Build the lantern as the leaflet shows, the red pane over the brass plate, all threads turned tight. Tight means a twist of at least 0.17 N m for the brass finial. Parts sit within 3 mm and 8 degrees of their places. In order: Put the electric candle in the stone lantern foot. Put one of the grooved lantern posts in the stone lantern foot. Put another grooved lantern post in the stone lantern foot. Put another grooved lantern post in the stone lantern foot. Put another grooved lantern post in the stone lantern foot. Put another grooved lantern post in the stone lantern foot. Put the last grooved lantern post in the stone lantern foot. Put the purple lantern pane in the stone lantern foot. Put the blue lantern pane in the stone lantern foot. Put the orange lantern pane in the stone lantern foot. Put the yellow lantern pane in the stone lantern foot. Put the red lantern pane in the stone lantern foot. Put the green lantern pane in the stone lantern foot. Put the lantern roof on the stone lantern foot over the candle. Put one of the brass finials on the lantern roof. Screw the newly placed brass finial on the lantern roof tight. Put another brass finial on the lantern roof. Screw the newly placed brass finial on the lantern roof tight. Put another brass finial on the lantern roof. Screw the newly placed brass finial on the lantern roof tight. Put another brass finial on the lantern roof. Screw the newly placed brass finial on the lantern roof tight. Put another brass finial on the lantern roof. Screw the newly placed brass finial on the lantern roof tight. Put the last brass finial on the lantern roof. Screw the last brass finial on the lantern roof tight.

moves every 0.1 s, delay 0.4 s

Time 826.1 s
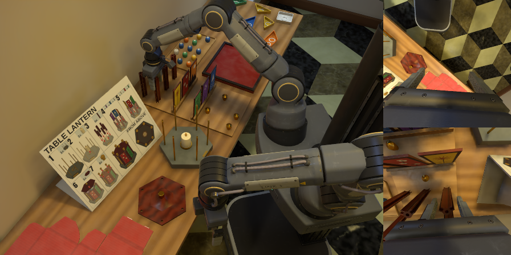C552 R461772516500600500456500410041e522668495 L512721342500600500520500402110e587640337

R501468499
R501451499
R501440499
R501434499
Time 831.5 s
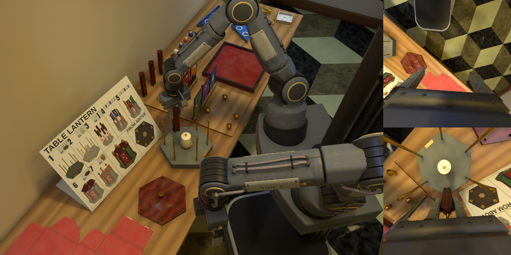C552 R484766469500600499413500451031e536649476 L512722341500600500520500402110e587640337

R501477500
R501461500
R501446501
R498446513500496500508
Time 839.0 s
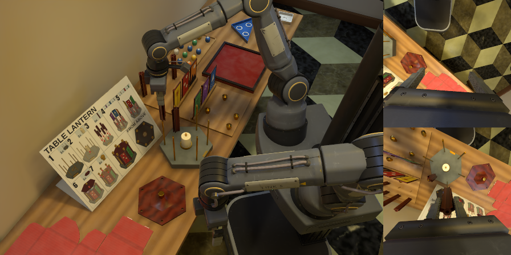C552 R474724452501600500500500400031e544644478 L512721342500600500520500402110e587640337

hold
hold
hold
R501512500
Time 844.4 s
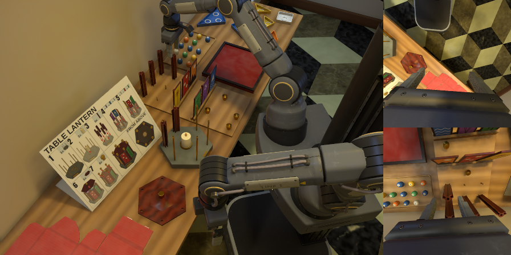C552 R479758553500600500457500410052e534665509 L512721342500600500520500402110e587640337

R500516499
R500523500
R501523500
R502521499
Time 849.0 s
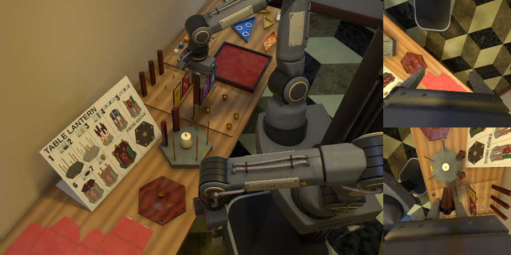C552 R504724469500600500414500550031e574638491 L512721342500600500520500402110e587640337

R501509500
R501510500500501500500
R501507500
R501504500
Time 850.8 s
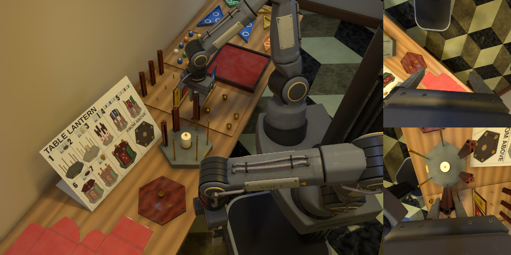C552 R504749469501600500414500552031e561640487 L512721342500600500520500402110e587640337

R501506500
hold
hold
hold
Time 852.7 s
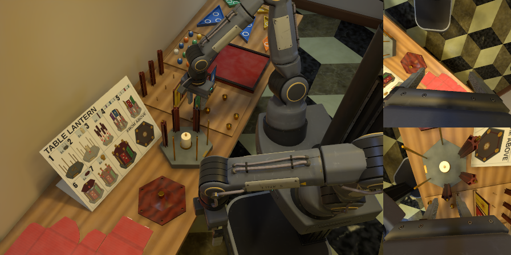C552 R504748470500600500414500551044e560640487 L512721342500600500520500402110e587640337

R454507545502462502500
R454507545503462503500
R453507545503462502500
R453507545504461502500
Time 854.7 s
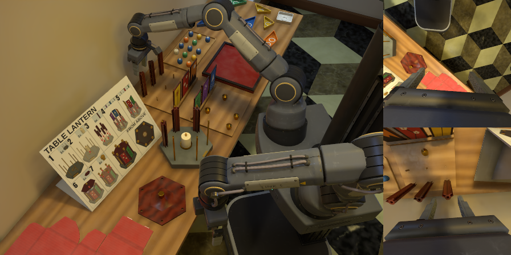C552 R445758525491599504456500410052e522674503 L512721342500600500520500402110e587640337

R501521499
R501518499500500500460
R501510500500500500460
R501502500500500501460
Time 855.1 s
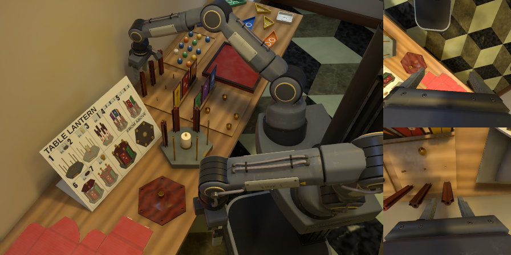C552 R445766525491599504456500410052e521677504 L512721342500600500520500402110e587640337

R502498500500500501460
R502498499500500500490
R501498499501500500490
R501496499501500500490
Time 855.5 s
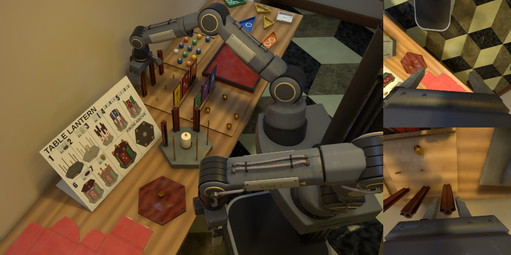C552 R445772525491600504456500410042e519680504 L512721342500600500520500402110e587640337

R501485500500500500500
R501471500
R501454499
R501442499
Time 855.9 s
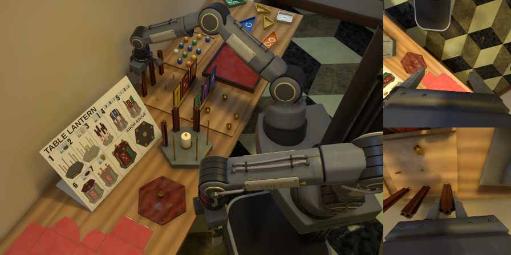C552 R445772525490599505456500410031e519680504 L512721342500600500520500402110e587640337

R501437499
R502437498
R504437492500497499500
R508441483500492499500
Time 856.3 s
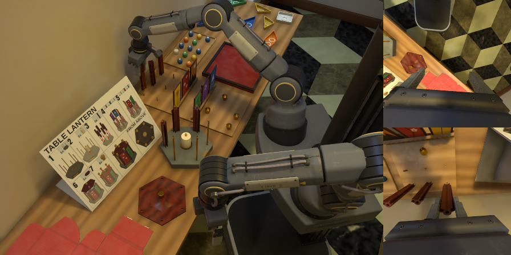C552 R445761525490599505456500410031e522675503 L512721342500600500520500402110e587640337

R514451469500485499500
R520464457500480499500
R523479448500477499500
R524489444500474498500
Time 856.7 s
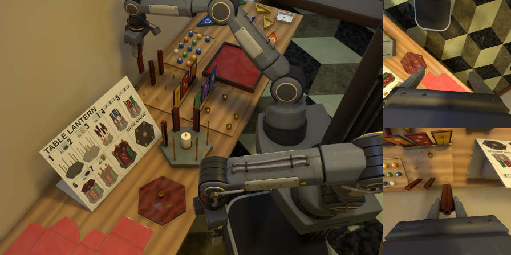C552 R446731523491599504459500409031e526667500 L512721342500600500520500402110e587640337

R525495442500473498500e521483495
R526497442499473499500
R526498442499473499500
R526498441499472499500
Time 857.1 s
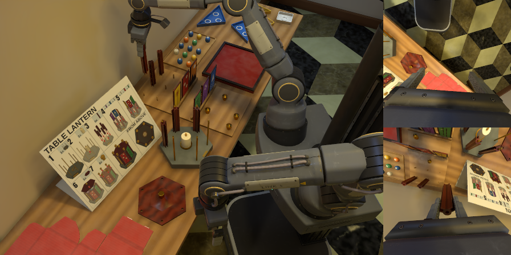C552 R454718504491600502489501401031e536655495 L512721342500600500520500402110e587640337

R525498442499473500500
R525497442499473500500
R525497442499473500500
R525498443499473501500
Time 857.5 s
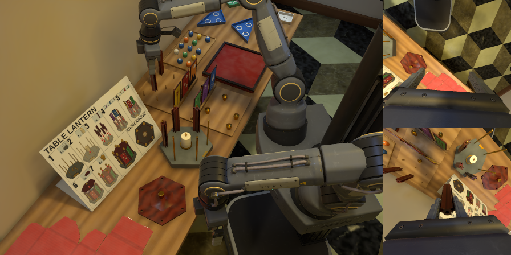C552 R464717479493600498530500404031e545648493 L512721342500600500520500402110e587640337

R525498444498473501500
R523499450499476501500
R517507463499483501500
R510514478499490500500
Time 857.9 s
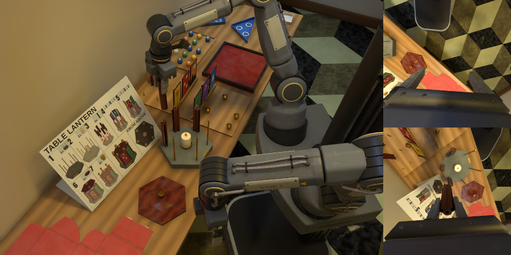C552 R473717457494600495561500421031e548645490 L512721342500600500520500402110e587640337

R505514491
R502509498500499500500
R501506501
R501505501
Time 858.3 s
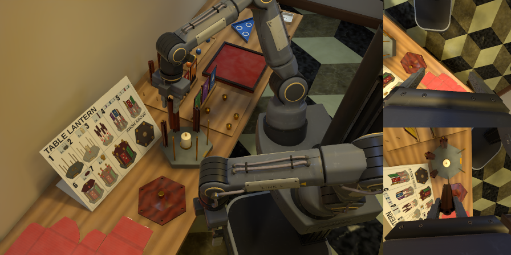C552 R483719435494599492585500448031e548644486 L512721341500600500520500402110e587640337

R501505500
R501504500
R501502500
R501501501
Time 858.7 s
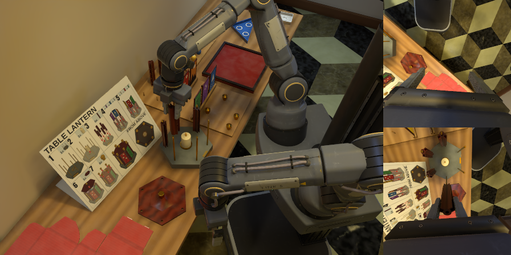C552 R483722433495600491586500450031e546645486 L512721342500600500520500402110e587640337

hold
hold
hold
hold
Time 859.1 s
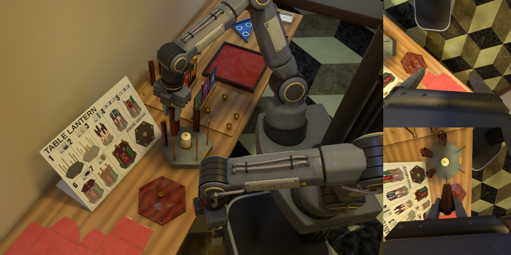C552 R483724433495600491586500450031e545645486 L512721342500600500520500402110e587640337

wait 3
R501504501499501501500
R501508501499502501500
R501509501
R500507501
R501504501
hold
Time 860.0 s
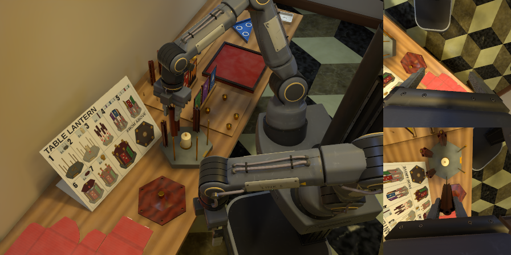C552 R483725433495599491586500449031e546645486 L512721342500600500520500402110e587640337

R501499500
hold
R501501500
R501512500
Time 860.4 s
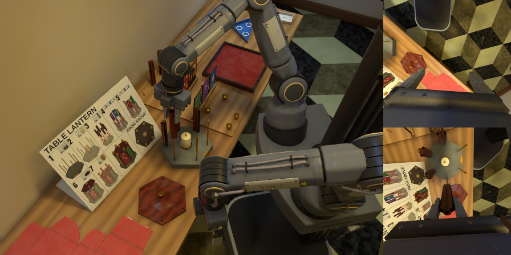C552 R483729434494599491585500448031e545646486 L512721342500600500520500402110e587640337

R501525500
R501537501
R501544501
R501546500e477514497
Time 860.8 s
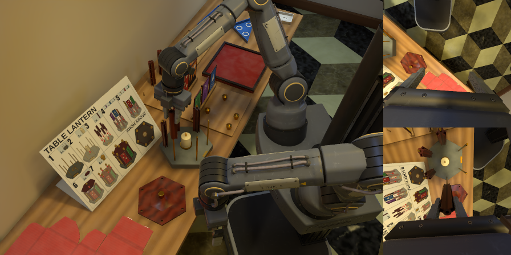C552 R483729434494599491585500448031e545646486 L512721342500600500520500402110e587640337

R501546500501501500500e476516496
R501542501
R501534501
R501525501
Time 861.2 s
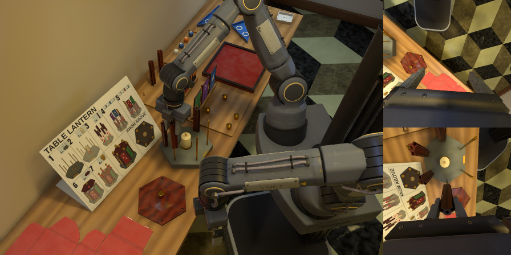C552 R483746434494599491585500448031e539649485 L512721342500600500520500402110e587640337

R501516501
R501507501
hold
hold
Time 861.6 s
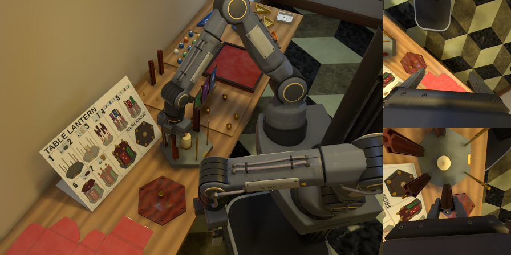C552 R483763434495599491585500447031e530655483 L512721341500600500520500402110e587640337

R501499501500500500513
hold
hold
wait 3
R501497499
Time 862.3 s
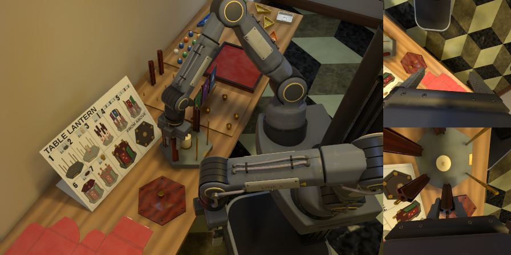C552 R483766434494599492585500447031e528657482 L512722341500600500520500402110e587640337

R501486499
R501472500
R501457501
R500447503500499500497
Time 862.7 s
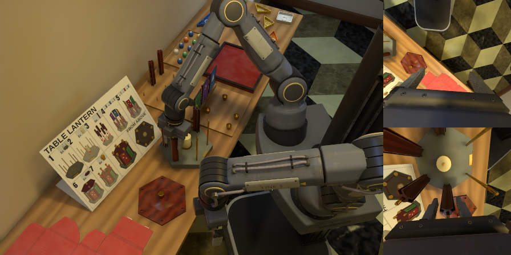C552 R483766434494599492585500447044e528657482 L512721342500600500520500402110e587640337

R496451517
R492463534501499500500
R488482549501499499500
R486496557501499499500
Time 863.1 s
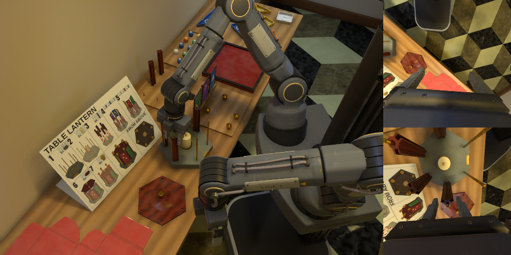C552 R483755434494599492585500447044e533652484 L512721342500600500520500402110e587640337

R485504560502499499500
R485505561502498499500
R485505560502498499500
R485505560
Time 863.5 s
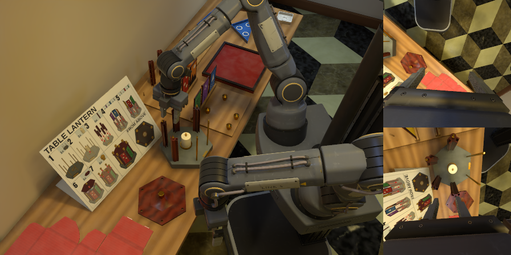C552 R480740446495600492586501449041e543648490 L512721341500600500520500402110e587640337

R486504559502499500500
R485504560502498499500
R485504559502498499500e489517517
R485504559
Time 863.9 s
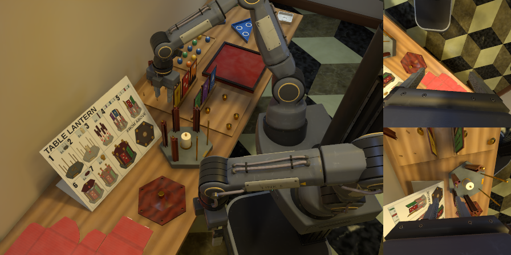C552 R473742472496600494587500451041e543650496 L512721342500600500520500402110e587640337

R486504559502499500500
R486504558502498499500
R485504558502498499500
R485506559
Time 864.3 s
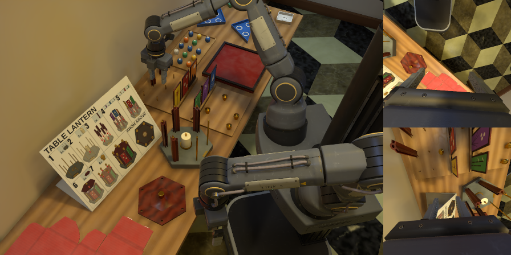C552 R466744498498600496588500453041e540656502 L512721342500600500520500402110e587640337

R487513553502499500500
R489519545502499500500
R493522528
R497520512
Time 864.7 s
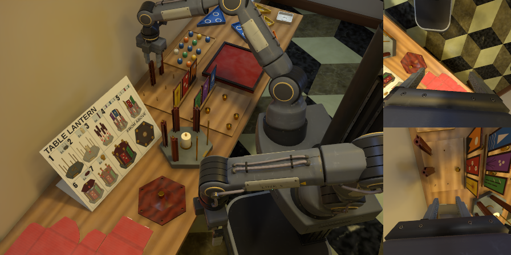C552 R459746523500600498589499455041e534666509 L512721342500600500520500402110e587640337

R500514503
R501507500
R501503499
R501502499
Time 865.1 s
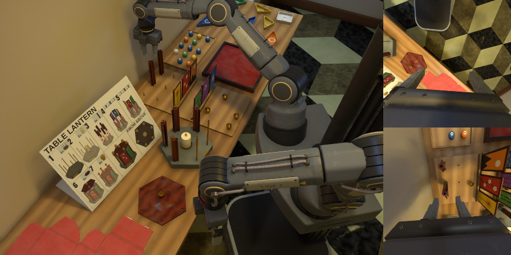C552 R454753542500600499590499456041e526680514 L512721342500600500520500402110e587640337

hold
hold
hold
hold
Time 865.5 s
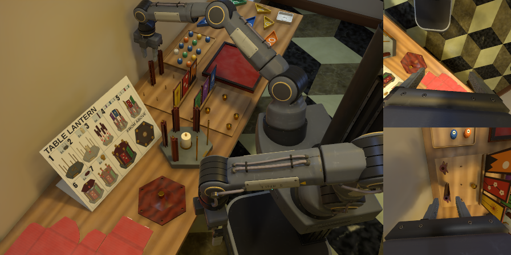C552 R454758543500600500590500456041e525682515 L512721342500600500520500402110e587640337

hold
R501498498
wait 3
R500507499500499500500
R500516498
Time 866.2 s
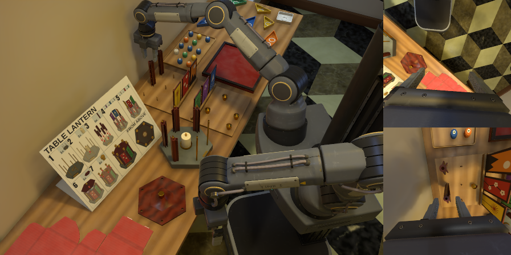C552 R454758543500600500590500456041e525682515 L512721342500600500520500402110e587640337

R500522498
R501523499
R501521499
R501517500500500500460
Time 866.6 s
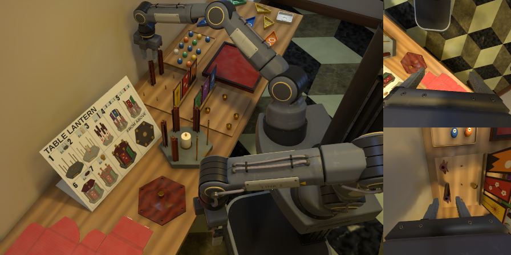C552 R454759543500600500590500457041e525683515 L512721342500600500520500402110e587640337

R501510499
hold
hold
hold
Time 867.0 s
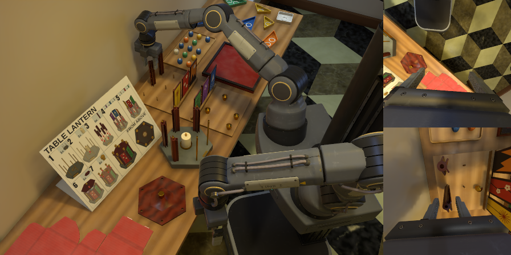C552 R454769542500600500590500457041e524687516 L512721342500600500520500402110e587640337

hold
R501496499
R501484499
R501468499
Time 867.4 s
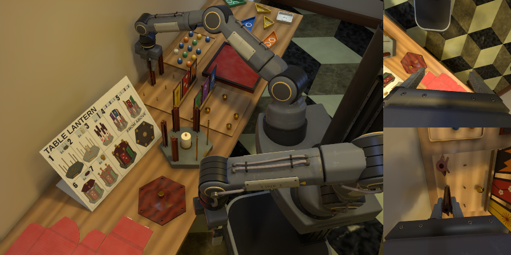C552 R454772542500600500590500457020e523688516 L512721342500600500520500402110e587640337

R501450499
R502440499
R502434499
R503433497500502500500
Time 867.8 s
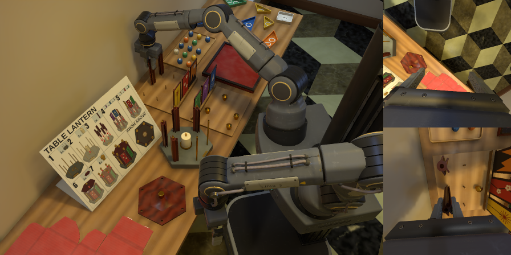C552 R453768542500600500590500457020e523687515 L512721342500600500520500402110e587640337

R508436490500509500500
R514442480500517500500
R524455466500528500500e528459488
R531470455500537500500e538454486
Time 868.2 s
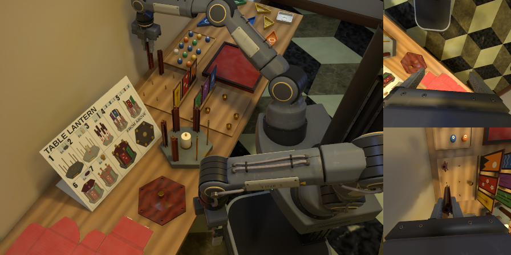C552 R454742542500600500590500457020e526679512 L512721342500600500520500402110e587640337

R536483448500543500500
R538492445499546499500
R538497444499547499500
R538498445499547500500
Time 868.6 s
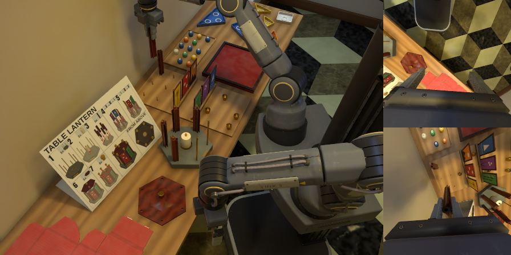C552 R459722534500600500577500436020e533665507 L512721342500600500520500402110e587640337

R538498446499546500500
R538498446499547500500
R537498445499547499500
R537498445499547499500
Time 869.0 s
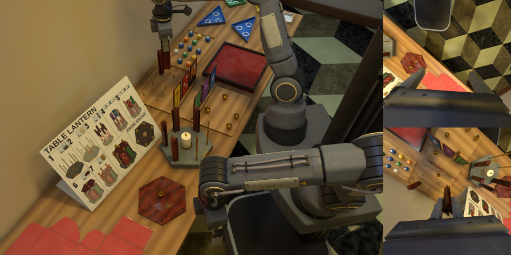C552 R476717508500600500512500401020e551648499 L512721342500600500520500402110e587640337

R538499445500546500500
R538498444500547500500
R537498446499546500500
R535499449499544500500
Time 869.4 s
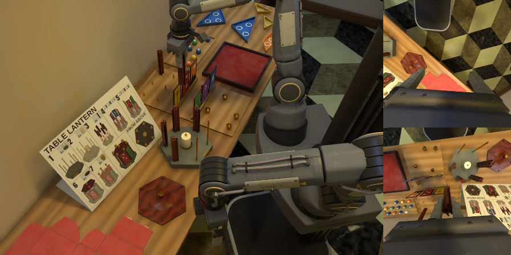C552 R492717485500600500446500416020e567640493 L512721342500600500520500402110e587640337

R528505459499536500500
R519512472499525500500
R510514485499513499500
R504511494
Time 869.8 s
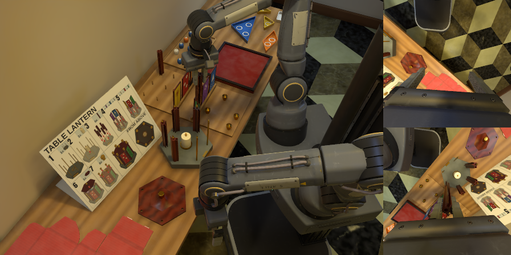C552 R508716462500600501405500469020e577639492 L512721342500600500520500402110e587640337

R502508499
R501506501
R501505501
R500504500
